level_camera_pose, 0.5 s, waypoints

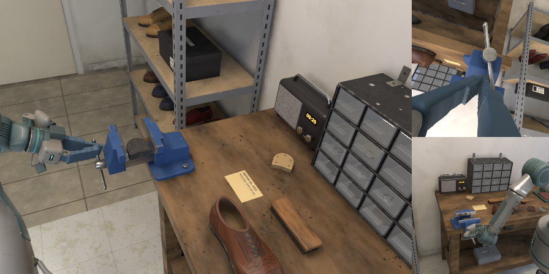R -274 628 694, 81 48 35, -40 0 92, 0. Camera 731, 3 63 77, 100 -4 0
R432657423581548535460500592000

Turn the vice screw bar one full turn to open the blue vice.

R429657428580548535460500592000
